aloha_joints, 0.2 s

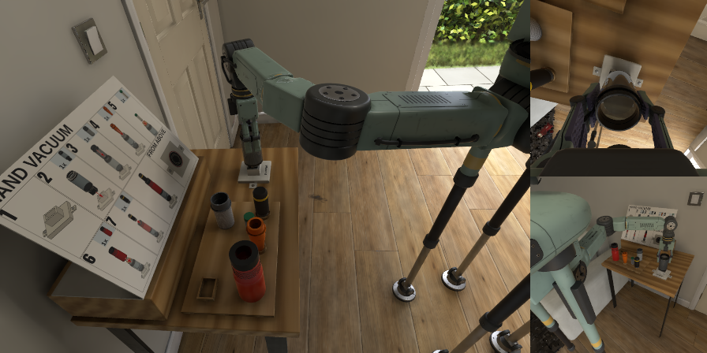R joints -5 98 92 85 82 89 100, 679 -353 132, 1 0 -100, -1 -100 0, 58. Torso joints 608. Base. Camera 742 353 618, -10 -74 -67, -98 20 -8
[-0.084, 1.718, 1.606, 1.486, 1.423, 1.547, 1.752, 0.49, 0.608, 0.000, 0.000, 0.000]

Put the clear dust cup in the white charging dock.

[-0.082, 1.704, 1.620, 1.481, 1.430, 1.537, 1.758, 0.40, 0.606, 0.000, 0.000, 0.000]
